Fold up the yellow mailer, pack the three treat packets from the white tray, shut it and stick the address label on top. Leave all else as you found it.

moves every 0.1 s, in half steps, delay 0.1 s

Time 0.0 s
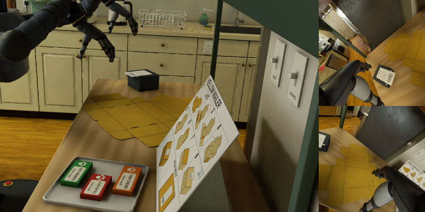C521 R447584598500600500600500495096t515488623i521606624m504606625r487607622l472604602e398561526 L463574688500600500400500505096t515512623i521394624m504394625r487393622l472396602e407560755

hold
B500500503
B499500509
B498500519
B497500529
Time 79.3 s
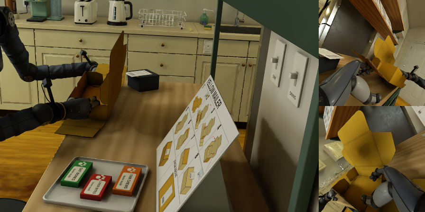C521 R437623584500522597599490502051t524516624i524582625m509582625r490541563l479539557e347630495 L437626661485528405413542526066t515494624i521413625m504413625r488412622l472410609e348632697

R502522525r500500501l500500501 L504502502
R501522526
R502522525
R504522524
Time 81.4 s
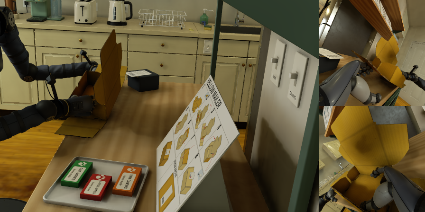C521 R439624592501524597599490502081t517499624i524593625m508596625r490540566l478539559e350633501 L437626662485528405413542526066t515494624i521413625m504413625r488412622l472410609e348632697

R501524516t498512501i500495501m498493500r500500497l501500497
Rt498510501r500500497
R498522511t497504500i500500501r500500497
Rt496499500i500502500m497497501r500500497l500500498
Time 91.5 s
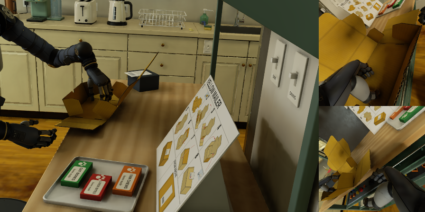C521 R411638555531518593589530465058t515513625i521585626m504587625r488588622l472590609e296627506 L443637625500600501424499565046t515483624i521423625m504422625r488423622l472420609e381613701

R517458508498492479500
R518458512493478464500e534490453 Lm500500501
R526466514489468455500e553502460
R532472512485462452500e567522484
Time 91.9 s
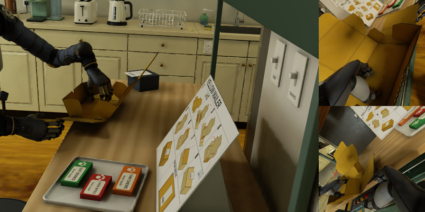C521 R414630557524515596596510474065t515507625i521587626m504588625r488588622l472590609e303626500 L443637625500600501424499565046t515483624i521423625m504422625r488423622l472420609e381613701

R535474513483458449500
R538476513479458447500 Li501485501
R539478512477460448500
R539480512477462448500 Lm500501501
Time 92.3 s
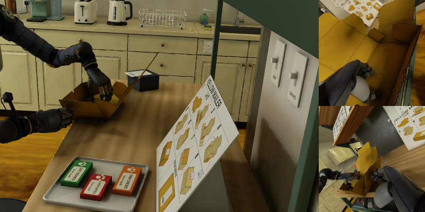C521 R420624560501524597595471506065t515507625i521586626m504588625r488588622l472590609e322633501 L443637625500600501424499565045t515483624i521423625m504423625r488423622l472420609e381613701

R542480515478464445500
R544478519477468443500i501502500
R546476525475472445500
R548476533474474443500
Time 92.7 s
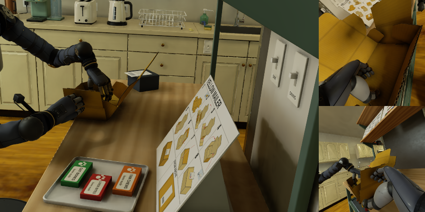C521 R426620563491540591574442533065t515507625i521586626m504588625r488588622l472590609e339635502 L443637625500600501424499565045t515483624i521424626m504423625r488423622l472420609e381613701

R544476545475480449500
R533476564476492463500i500503500
R521482570480502477500 Li501484500
R514492560485504488500i499503499
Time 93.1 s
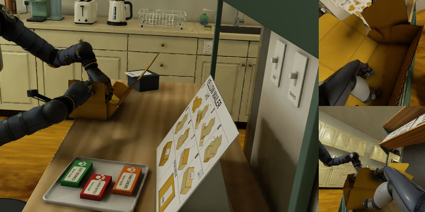C521 R435614575498561579542428556066t515507625i522587626m504588625r488588622l472590609e359633506 L444637625499600501424499565045t515483624i521424626m504423625r488423622l472420609e381613701

R511502541489504495500
R508504519
hold
Ri500501500
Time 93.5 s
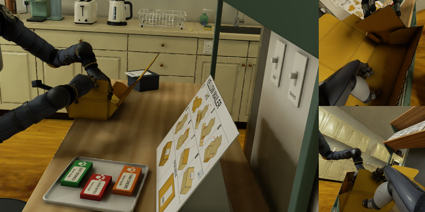C521 R436614582502566575540430560066t515507625i521589625m504587625r488588622l472590609e361633507 L444637625500600501424499565045t515483624i521424625m504423625r488423622l472420609e381613701

Li501484500
R502498489497504502500i500500501
R492486462491512504500
R484480433483520507500 Lm500501501
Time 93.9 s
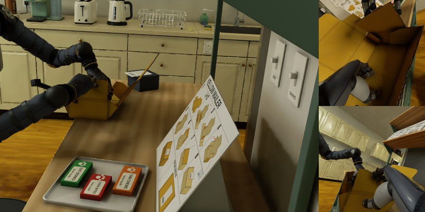C521 R435612578505568573543433560066t515507625i521588626m504588625r488588622l472590609e359632503 L444637625500600501424499565045t515483624i521424625m504423625r488423622l472420609e381613701

R482482416476524511500i501499500
R483484420470524516500
R487480441463524517500 Li501483501
R497472471458524521500e539444454
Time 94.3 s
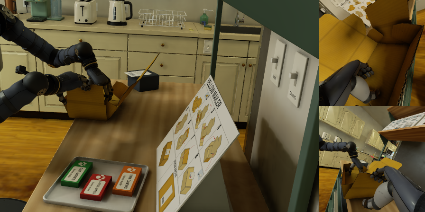C521 R430608561509583555560452563066t515507625i521587626m504588625r488588622l472590609e354621486 L444637625500600501424499565045t515483624i521423625m504423625r488423622l472420609e381613701

R511460505455522523500e594444485
R521450524453524524500e632436510
R527458544456522520500i499500500
R532476565462518516500 Lm500502500
